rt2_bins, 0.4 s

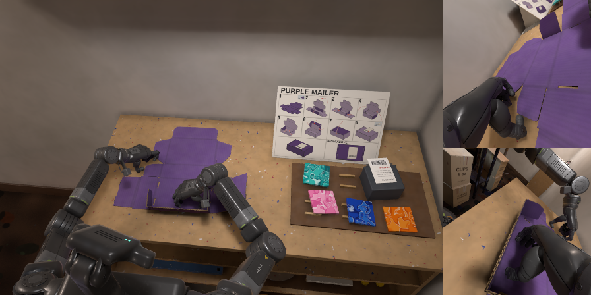R 494 -35 17, 1 0 -100, 0 100 0, 63, tips 16 9 124, 21 88 125, 4 84 125, -13 86 122, -28 88 109. L 676 172 2, 14 -13 -98, -70 69 -19, 28, tips 15 -17 107, 16 -76 107, 6 -43 74, -10 -40 66, -21 -39 60. Base. Camera -199 -300 1241, 62 11 -77, 12 -99 -5

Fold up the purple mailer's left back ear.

0 128 128 128 128 128 128 96 128 128 128 128 128 128 128 128 128 128 128 128 128 128 128 128 125 130 128 128 128 181 129 128 128 128 128 128 128 128 128 128 128 128 128 128 128 128 128 128
